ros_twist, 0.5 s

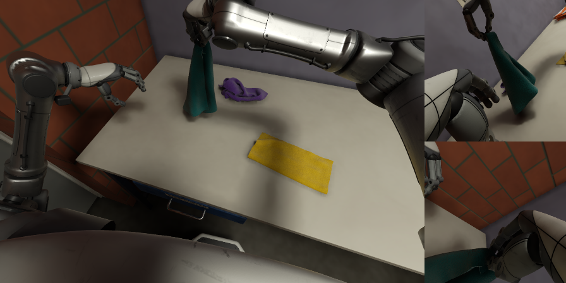R 656 162 1167, 38 2 -92, 48 85 22, 0, tips 18 48 131, 24 65 136, 6 62 135, -12 56 132. L 519 372 1042, 27 -23 -94, -72 59 -35, 65, tips 12 -10 134, 25 -91 135, 7 -91 135, -12 -92 131. Base. Head 12 55. Camera 126 18 1437, 56 12 -82, 21 -98 0

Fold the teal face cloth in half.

right_twist: {linear: {x: -0.018, y: -0.101, z: 0.087}, angular: {x: -0.16, y: -0.19, z: 0.34}}
right_gripper: {position: 0.000}
right_thumb: {thumb_x: 0.000, thumb_y: 0.000, thumb_z: 0.000}
right_index: {index_x: 0.000, index_y: 0.000, index_z: 0.000}
right_middle: {middle_x: 0.000, middle_y: 0.000, middle_z: 0.000}
right_ring: {ring_x: 0.000, ring_y: 0.000, ring_z: 0.000}
left_twist: {linear: {x: 0.018, y: -0.046, z: 0.000}, angular: {x: -0.08, y: -0.09, z: -0.17}}
left_gripper: {position: 0.069}
left_thumb: {thumb_x: 0.000, thumb_y: 0.000, thumb_z: 0.000}
left_index: {index_x: 0.000, index_y: -0.003, index_z: 0.000}
left_middle: {middle_x: 0.000, middle_y: -0.003, middle_z: 0.000}
left_ring: {ring_x: 0.000, ring_y: -0.003, ring_z: 0.000}
cmd_vel: {linear: {x: 0.000, y: 0.000}, angular: {z: 0.000}}
head: {pan: 0.00, tilt: 0.00}
